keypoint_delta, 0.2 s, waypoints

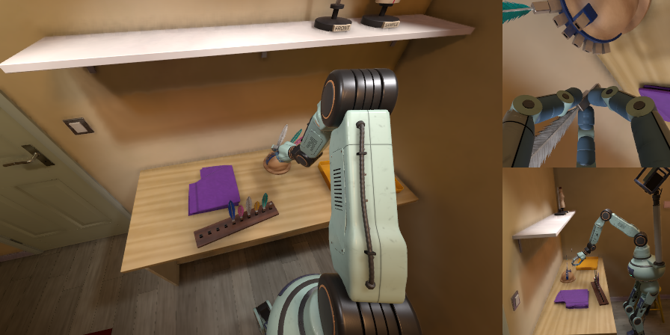R 128 640 662, -33 62 71, -80 21 -56, 9, tips 0 -13 146, 10 5 146, -11 6 146. Base. Camera 834, 0 76 66, 100 0 0

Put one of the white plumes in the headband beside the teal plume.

R543510527493502495507498505t499508496i498498499m508491494 B500500500
